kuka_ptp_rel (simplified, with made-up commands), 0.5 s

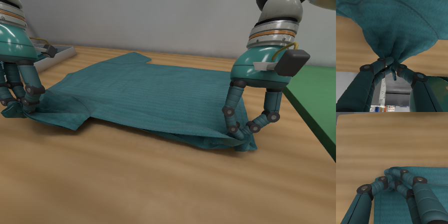R joints 76 24 -71 74 97 -102 -37, 371 -39 56, -48 -11 -87, -21 98 0, 0, tips 0 -5 145, 12 8 147, -12 -6 143. L joints 41 94 -56 117 -76 86 -46, 227 393 79, -44 -9 -89, 21 -98 0, 0, tips 0 8 146, 12 -4 148, -12 -5 147. Torso joints 489. Base. Head 25 45. Camera 182 34 249, 64 30 -71, 42 -91 0

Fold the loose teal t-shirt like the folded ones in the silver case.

R: PTP_REL {A1 -2.72, A2 3.28, A3 0.22, A4 10.34, A5 -0.11, A6 1.23, A7 6.39}
R: GRIP(0.4)
L: PTP_REL {A1 -3.20, A2 0.50, A3 -1.66, A4 3.22, A5 1.86, A6 0.18, A7 0.86}
